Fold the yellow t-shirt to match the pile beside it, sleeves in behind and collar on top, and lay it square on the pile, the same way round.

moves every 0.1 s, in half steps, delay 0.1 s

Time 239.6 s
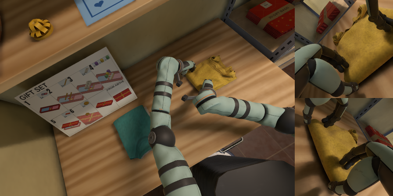C567 R541657315505599513543486589037t513515604i518564605m504565605e600632271 L525657341512599507417514445032t513483604i518439605m503438605e492617254

R500504498 L500502498
hold
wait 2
L501498496
R502498498 L501500496
R502500498 L501500496
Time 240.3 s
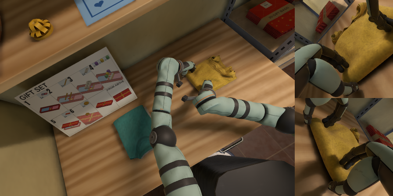C567 R541658315505599513543486589037t513515604i518564605m504565605e600632271 L525658341512599508417514445032t513483604i518439605m503438605e492617255

R500500498 L501500496
R500500498
L501498496
R503498496 L501500496
R503500496
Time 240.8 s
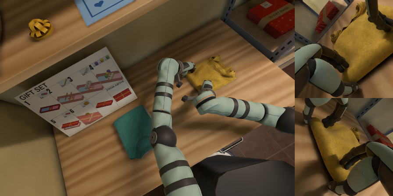C567 R541659315505599513543486589037t513515604i518564605m504564605e600632271 L525659341512599508418514445032t513483604i518439605m503438605e492617254

R500500498 L500500498
R500500498 Lm500500501
Rm500499501
Ri500500501 L501498496
hold
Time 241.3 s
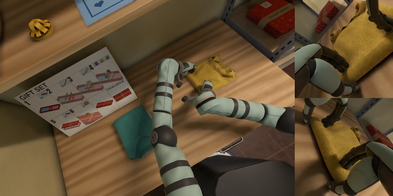C567 R541659315505599513543486589037t513515604i518564605m504564606e600632271 L526660341512599508418514445032t513483604i518439605m503439606e493617255

hold
Rm499500500
hold
R500500498 L503500496m500499500
hold
L500500498i500499500
R502500498
L501500496
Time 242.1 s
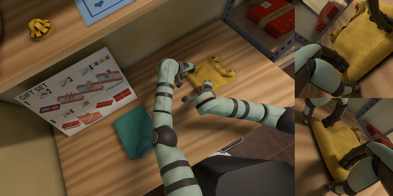C567 R541660315505599513543486589036t513515604i518564606m503564605e601632271 L526660341512599508417514445032t513483604i518439605m503438605e493617255

Ri500500499m501500499 Lm500499500
L500500498
Rm501500500
hold
Rm500500501 L501500496
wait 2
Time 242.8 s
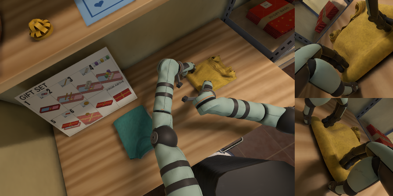C567 R541660315506599513543485589036t513515604i518564605m504564605e601632271 L526660341512599508418514445032t513483604i518438605m503438605e493617255

Rm500499500 Lt500499500m500501500
Rt500505500i500496501m500495500 L502500498t500495500i500504500m500505500
R502500500
R504500501 L504500499t500495500i500504500m500504500
R504500501t500504500i500494500m500495500 L504502499t500496500i500504500m500505500
R504500501i500494500m500495500 L504502499t499496500i500504500m500505500
R504500501t499504500i500494500 L504500499t499496500i500504500
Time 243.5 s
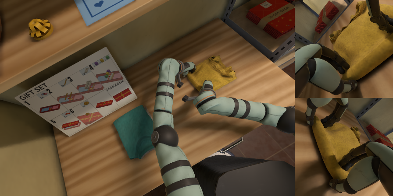C567 R542660316506599514543485589027t513520604i518559606m504560605e601632272 L527660342512599508418514445022t513478605i518443605m503444605e494617255

R506502501t499504500i500493499m500495500 L504502499t500495500i500504500m500505500
Rt500504500i500493499m500495500 L502502498t500495500i500504500m500505500
R504500499t500504500i500493499 L502502498t500494500i500504500m500505500
R504502501t500504500i500494500m499495500 L504502499t500494500i500504500m500505500
R504502501t500505500i500495500m499495500 L504502501t500493499i500504500m500506499
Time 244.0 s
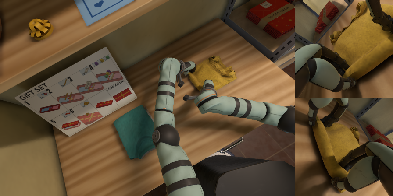C567 R543660317505599514543485589017t513524605i518552605m504554605e602632272 L528660342512599508418514445012t513473605i517448605m503449606e495616256

R506502501t500505500i500494500 L504502501t500492499i500505500
Rt500506500i500493500m500495500 Lt500497499i500505500m500506499
Rt500507499i499492499m500495500 Li500505500m500506500
Rt500508499i499491498m500494500 Li500506500
Rt500507498i499493498m500498499 Li500501500
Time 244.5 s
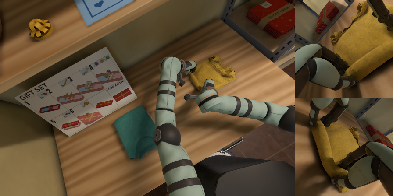C567 R543659317505599514543485589010t513526606i518548607m503550606e603632272 L528659343512599508418514445008t513474606i517452606m503453606e496616256

Rt502523491i498483493m500493496 L499504496t501482495i500509496m501505497
Rt504537480i497473486m501487493 Lt503467486i499519491m501510494
Rt506542473i497468481m501485492 L499502496t506456474i498527484m501515491
Rt506541474 Lt506457473i498527484m501515491
Ri497469482
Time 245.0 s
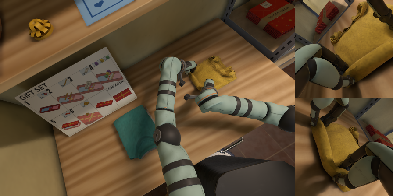C567 R543659317505599514543485589004t513530605i518545606m504547604e603632272 L528659343512599508417514445003t513470605i517455605m504455606e495616256

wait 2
R500504498498500500500
R500502498
R501496496498496498500 L500496498500496500500
R503490496500494498500 L500490500500494498500
R505482497502496498500 L500484498503496496500
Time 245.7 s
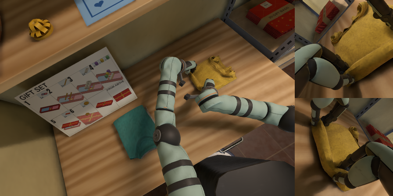C567 R544659317506599513541485590004t514529605i518545606m505547604e603633272 L528659343512599508419514443002t513470605i518454605m504455605e495616256

R505478497503496496500 L501476496
R505474495505496497500 L501472496503498496500
R507472495504496499500 L503472494503496494500
R507472497504496499500 L503472493505496495500
R507472497505496497500 L501470494505496497500
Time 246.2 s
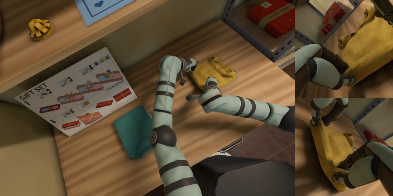C567 R545652317507598517537481591004t514529605i518545606m505547604e604633272 L529652342515598512421519442002t513469605i518454605m504455606e491617254

R507470495505496497500 L501468494503496496500
R507470493507494497500e505494507 L501468492503496494500
R507470493507494497500 L500470490503494494500
R507468493504494499500t505541474 L502470488503494494500
R507468493504492499500e502506498 L502470488505494497500
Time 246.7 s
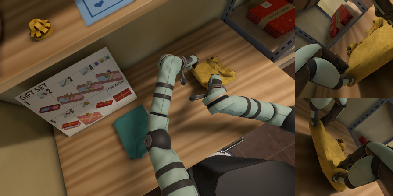C567 R547644316508597522532476592004t514530605i518545606m505547604e605634271 L529644341519597515425524439002t513469605i518454605m504455606e486618251

R509470494507492497500 L500468488505494497500
R510470492507492497500 L503470486503494494500
R510470490504492499500 L503470486503492494500
R510472490504492499500 L503472484503492496500
R512474492505490497500m499487493 L503472484503492496500
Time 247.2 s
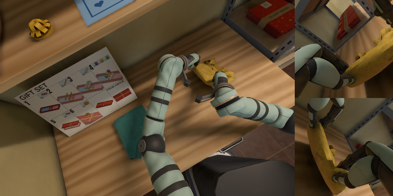C567 R549637315507596527525472593004t514530605i518545606m505547604e606636270 L530637338521596520430529435002t513469605i518454605m504455606e481619248

R510474492504490499500 L503474484503492496500
R510476492504492499500 L503476486503492496500
R510478492504492499500 L503478486503492496500
R510480492504492499500 L503480484502494498500
R508482491502494498500 L503482486502494498500
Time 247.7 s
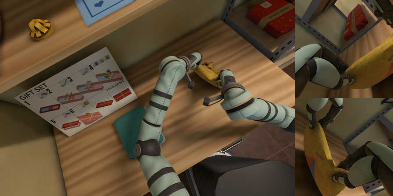C567 R552631314506595532516468593003t514530605i518545606m506546604e609636272 L530631335522595524436532430002t512469605i518454605m504455606e477619245

R507484493502494500500 L502484488502494498500
R503488494
hold
R500498498500500498500
L500496498
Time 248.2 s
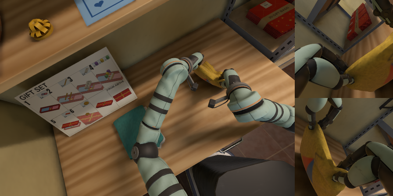C567 R553629313505594533513467593003t515530605i518545606m506546604e609636272 L531629333522594526438534429002t512469605i518454605m504455606e476619244

hold
hold
hold
L500498500
hold
hold
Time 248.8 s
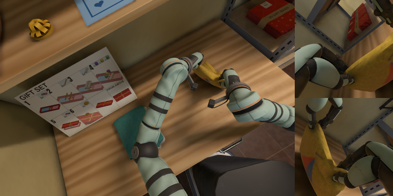C567 R553629313505594533513467593003t515530605i518545606m506546604e609636272 L531629334522594526438534429002t512469605i518454605m504455606e476619244

hold
R503492496 L501490496
R503478496e504480501 L501478496e498472500
R501462496502500500500e510454502 L501462496e501450496
R499450494e513438505 L501450496502500500500e505438495
R501446492e509438504 L501444494e507438497
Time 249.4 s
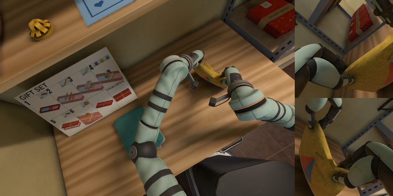C567 R553622313505594534513466593003t515530605i518545606m506546604e610629271 L531622333522594526438534429002t512469605i518454605m504455606e476610243

R503448496e509440504 L500448498e509442498
R500456500e513440505 L500458500e513450496
R500460500e515440505 L500462498e513452496
R501458496e515440505 L498458498e513452496
R501460496e515440505 L500458498e513454496
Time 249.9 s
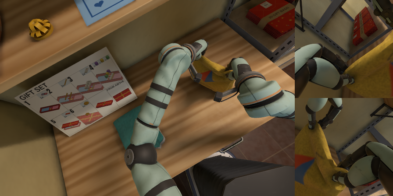C567 R553611313505594534513466593003t515530605i518545606m506546604e612613271 L531611333522594526438534429002t512469605i518454605m504455606e478595241

R500458498e513440505 L500458498e513452498
R500458498e511442504 L500460498e513454498
R500462498e511444504 L500462498e514456499
R500468498e513444505 L500470498e515460497
R500480498e515452505 L500482498e515470497
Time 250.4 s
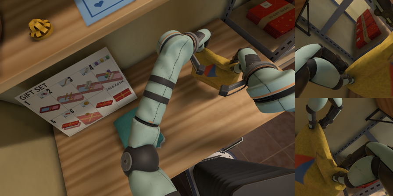C567 R553600313505594534513466593003t515530605i518545606m506546604e615598271 L531600333522594526438534429002t512469605i518454605m504455606e481582240

R500492498498500500500e509474506 L498494498498500500500e512488500
hold
hold
hold
hold
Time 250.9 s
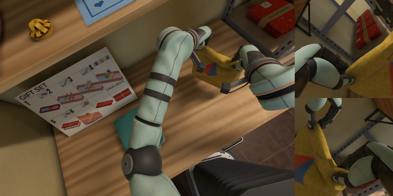C567 R553599313506594533513467593003t515530605i518545606m506546604e616596271 L531600334522594525438533429002t512469605i518454605m504455606e482581240

hold
hold
R505496493502494502500 L502494488502498500500
R510496488502488502500 L504494480
R513496484500486500500 L504494476500494500500
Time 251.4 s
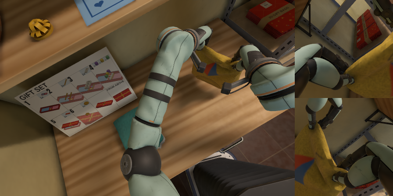C567 R554599312503594534509466594003t515530605i518545606m506546604e619596272 L531599332522594526439534429002t512469605i518454605m504455606e480582238

R513496482498486500500 L505494472498490500500
R513494482498486500500 L505494471500490500500
R513494482498486500500t504541474 L505494471500490500500
R513494482498486500500 L504496468498488500500
R514494480498484500500 L505494464498486502500
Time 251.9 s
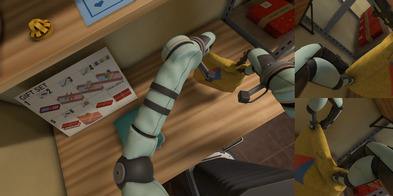C567 R557599308498595532496468595003t515530605i518545606m506546604e626597273 L532599324519594528447533422002t512469605i518454605m504454606e475584233

R516494479498482500500e540488514 L507494463498486502500
R516494479498480500500 L507494461498486500500
R514494478498480500500 L505496460498484500500
R514496478498480500500 L503496460498484502500m500516491
R514496478498480500500 L506494458498484502500
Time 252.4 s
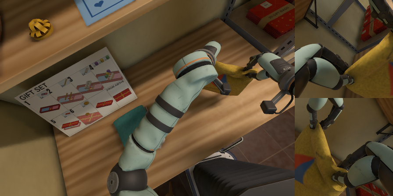C567 R561598303493595531481469593003t516530605i518545606m506546604e637594275 L533598315514595528457532415002t512469605i518454605m504454606e472586228

R514494478498480498500 L506496458498484502500
R512496478496478497500 L506496458498484502500
R512496480496478499500 L506496456498482500500i498527484
R512494480498478500500 L506496456498482500500
R510494479498478500500 L506496456496484501500
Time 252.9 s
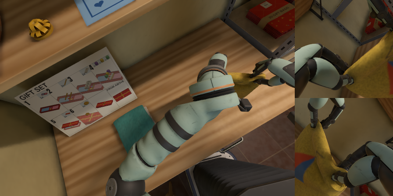C567 R564598297488596527462471588003t516530605i518545606m506545604e648591276 L535598304509595529472530409002t511469605i518455605m504454606e471589225

R508496481498478500500e536482503 L506496458496484501500
R508496481498478498500m499489494 L506496458498482500500
R506496481498478498500 L506496458498482500500
R503496482496478499500 L503496460498484502500
R503496482496478499500t502541474 L503496462496484501500
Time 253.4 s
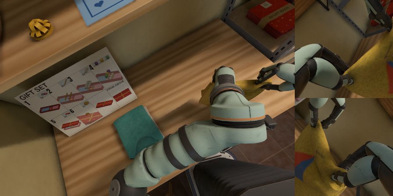C567 R566598292484596522444473578002t517530605i518545606m507544603e656588276 L536598293504596528487528405002t510469605i518455605m504454606e472592224

R503496482498480498500i496469481 L505498462496484501500
R501496484498482498500 L505498464498484500500
R501496486500482500500 L502496466498486500500
R501496486500484500500 L502496468498488502500
R501496486498486498500 L504498470498488502500
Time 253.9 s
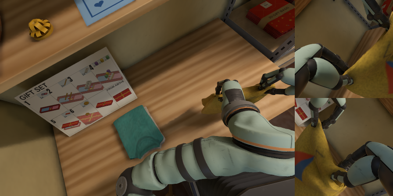C567 R567598288481597518429474566002t518530605i518545606m507544603e661586275 L537598283500597526502526403002t510469605i518455605m504454606e475595225

R498496487498486498500 L503498474498488500500
R498496489500488500500 L502496478498490500500
R499498494500494500500 L501496486
hold
R498496498
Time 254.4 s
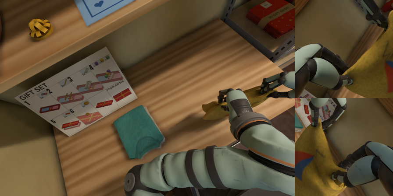C567 R567598286480597515424475560002t518530605i518545606m507544603e663585274 L538598278498597525509525403002t510469604i518455605m504454606e478597226

hold
hold
hold
hold
R496498497 L497498495
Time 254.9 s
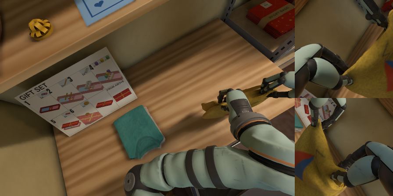C567 R567597286480597515424475560002t518530605i518545606m507544603e663585274 L538598279498597524508525403002t510469604i518455605m504454606e478597226

hold
hold
R499496496500498500500 L498496498
hold
hold
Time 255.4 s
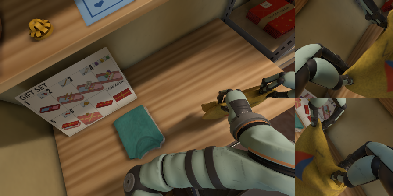C567 R567598286480597515423475559002t518530605i518545606m507544603e663585274 L538598279498597524508525403002t510469604i518455605m504454606e478597226

hold
hold
hold
hold
hold
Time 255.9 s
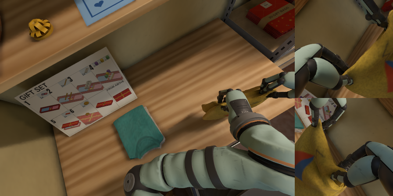C567 R567598286480597515423475559002t518530605i518545606m507544603e663585274 L538598279498597524508525403002t510469604i518455605m504454606e478597226

hold
hold
hold
hold
hold
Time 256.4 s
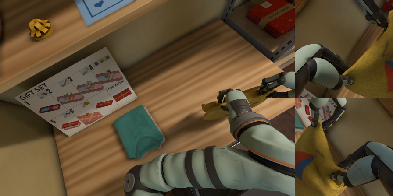C567 R567598286480597515423475559002t518530605i518545606m507544603e663585274 L538598278498597524508525403002t510469604i518455605m504454606e478597226

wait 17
B500500502
B500500510
B499500523
B498500536
B498499548
B498499559
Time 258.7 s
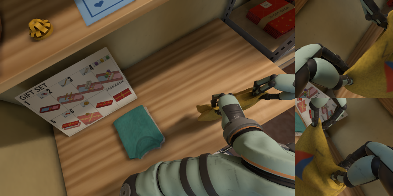C567 R558598284479597513419475552002t518530605i518545606m507544603e653585282 L530598274496597524517525405002t509469604i518455605m504454606e475597214

B497500566
B497500570
B497499572
Lt510459474 B497500570
B497500564
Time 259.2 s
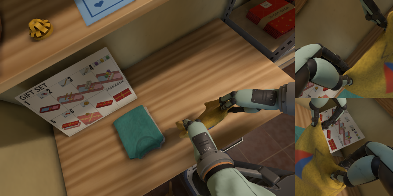C567 R534598273476597507408475530001t519530605i518545606m507543603e626585296 L510598256490597522541525412002t508469604i518456605m504454606e472597183

B498500557
B498500547
B498500534
B499500520
B500500508
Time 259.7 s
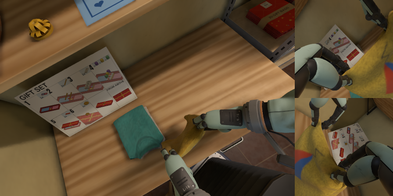C567 R519597262475597503404475512001t519531605i518546606m507543603e608585301 L498598241486597520556525421002t508469604i518456605m504453606e474597165

hold
hold
Ri496468481 B500500500
hold
hold
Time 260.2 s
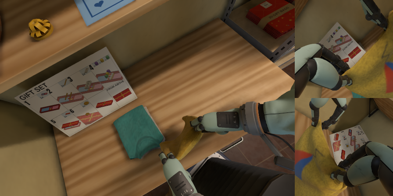C567 R519598262475597503404475512001t519531605i518546607m507543603e608585301 L498598241486597520557525421002t508469604i518456605m504453606e474597165

hold
hold
hold
hold
hold
hold
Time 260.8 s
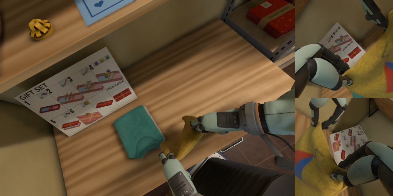C567 R519598262475597503404475512001t519531605i518546607m507543603e608585301 L498598241486597520557525421002t508469604i518456605m504453606e474597165

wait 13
R495498493500502500500 L493496495500512500500
R488498488500504498500 L485496491498522500500
R484496485500506498500 L480496488500518500500
R483496485500506500500 L478498486500510500500
R483496485502506500500 L478498488500506500500
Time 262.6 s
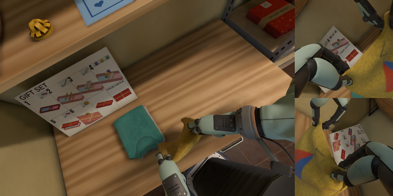C567 R516598260476597503404476515001t519531605i518546607m507543603e602586300 L495598239488597521547524415002t508469604i518456605m504453606e470594156

R483498485502506500500 L478496488500506500500
R481498484500506500500 L476496487500506500500
R481498482500506500500 L474496487500504500500
R479498482500506500500 L472498487500504500500
R477496481500506500500 L472498487500506500500
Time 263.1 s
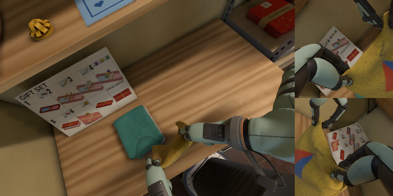C567 R509598255477597505405476521001t519531605i518546607m507543603e592587296 L487598236489597521542524413002t508469604i518456605m504453606e468592147

R477498481500508500500 L470498486502506500500
R477498481500508500500 L470498488502506500500
R475496481500508502500 L470496488500506500500
R475498483500508502500 L470498486500506500500
R475498483500506500500 L470498486500506500500
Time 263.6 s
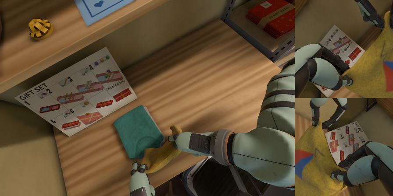C567 R502598251477597507407476527001t519531605i518546607m507543603e582587291 L478598233491597522538524411002t508469604i518456605m504453606e467589137

R475498481500506500500 L468498488500506500500
R473500481502508500500 L468500488500506500500
R471502480502508500500 L468500488500506500500
R471506480500508502500 L464506487500508502500
R471510482500508502500 L464512487500508502500
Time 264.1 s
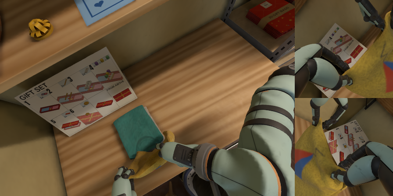C567 R494599246478597509409476534001t519531605i518546607m507543603e573588284 L469599230492597523532524408002t508469604i518456605m504453606e468586129

R478516490500506500500 L473516493500504500500
R486520497 L484520501500502500500
R490524510 L492524511
R493528517498502500500 L493528517498500500500
R494528521 L492526521496500499500
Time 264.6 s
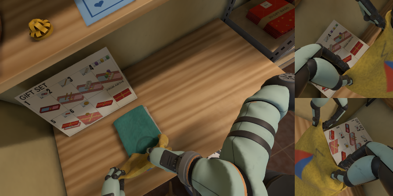C567 R488605245479597509410477537001t519531605i518546607m507543603e571589282 L462605230493597523529524407002t509469604i518456605m504453606e469589128

R492526523500500498500 L490524522
R489522524 L490522522498500500500
R489518526498500498500 L490518522498500500500
R489516524 L489514524498500500500
R489514524498500498500 L487514526498500500500
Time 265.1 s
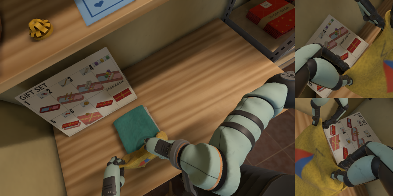C567 R484612252481598508410479537001t519531605i518546607m507543603e573589283 L459613237494598520529521407002t509469604i518456605m504453606e469592135

R489514524498500498500e501490508 L489514524496500499500
R489514524498500498500 L490514522
R492514523 L490514521
R492514519 L490514519498500500500
R493514517498500498500 L492512519
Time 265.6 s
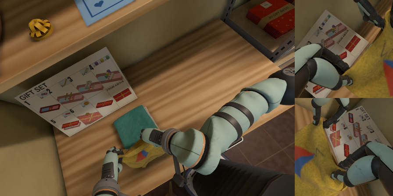C567 R481617258483598507409482538001t519531605i518546607m507543603e573588285 L455618243495598518529518406002t509469604i518456605m504453606e469594142

R493512517 L493510517498500502500
R493510517 L493510515
R495510515500500498500 L495510515498500500500
R495510513 L495508513
R496508511 L496506511498500500500
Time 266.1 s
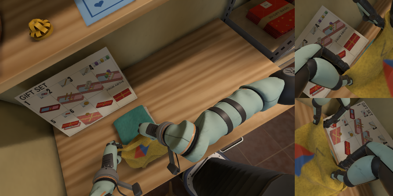C567 R478622263485599506409484538001t519531605i518546607m507543603e573588285 L452622248495599515529516406002t509469604i518456605m504453606e470595147

L499502506
hold
hold
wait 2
R504498503
R506498503 L504496503
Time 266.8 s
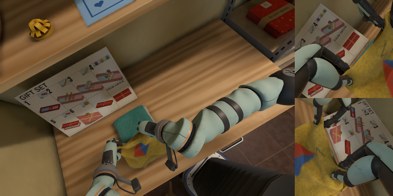C567 R477623264485599507409484538001t519531605i518546607m507543603e573588285 L452623249496599515529516406002t509469604i518456605m504454606e470595148

hold
hold
hold
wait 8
R504494501
Le501508504
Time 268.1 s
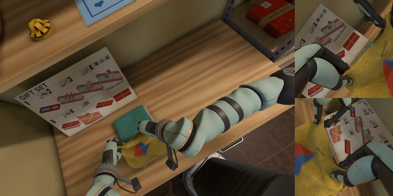C567 R478623264485599507409484538001t519531605i518546607m507543603e573588285 L452623249496599515529516406002t509469604i518456605m504454606e470595149

Re495504505 L502494498e497512504
Re493510507 Le491512502
R502494500e492514509 L502494500e489514504
Re490518510 Le487516506
Re490522510 Le483518505
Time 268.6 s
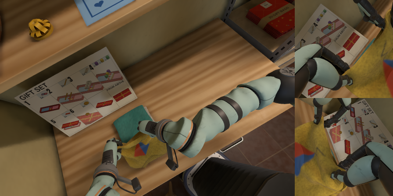C567 R478623264485599506409484538001t519531605i518546607m507543603e572591287 L452623249495599515529516406002t509469604i518456605m504454606e468599149

Re488526512 Le481520505
Re486528512 Le480522507
Re483526513 Le480522507
Re483526513 Le480522509
Re483528513 Le480522509
